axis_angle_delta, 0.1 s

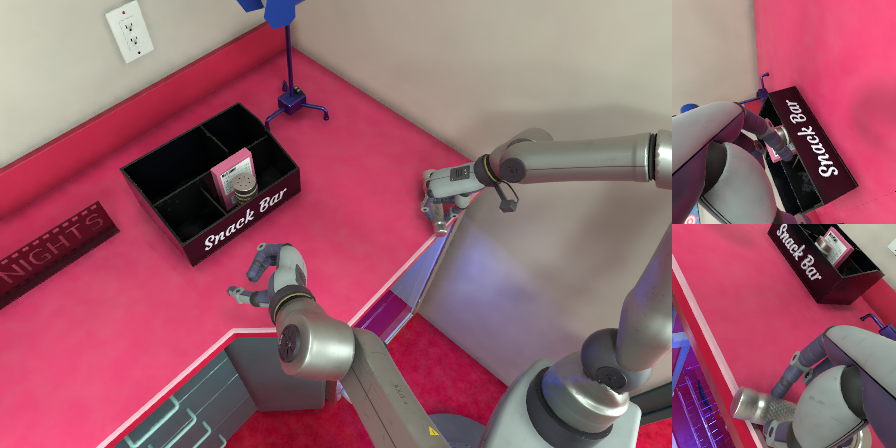R 426 -356 29, 0 -1 -100, 95 32 -1, 2, tips 16 31 136, 24 68 138, 5 32 86, -11 27 76. L 642 30 171, 85 13 -51, -6 99 14, 32, tips 16 -14 137, 26 -88 138, 5 -37 98, -11 -31 88. Camera 364 262 851, 25 -49 -84, -87 -50 3

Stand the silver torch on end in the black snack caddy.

right position: 0.0 0.0 0.0; thumb: 0.0 -0.1 0.0; index: 0.0 0.1 0.0; middle: 0.0 0.1 0.4; ring: 0.0 0.1 0.4
left position: 0.0 0.0 0.0; gripper: 3.2; thumb: 0.0 0.0 0.0; index: 0.0 0.0 0.0; middle: 0.0 0.0 0.0; ring: 0.0 0.0 0.0
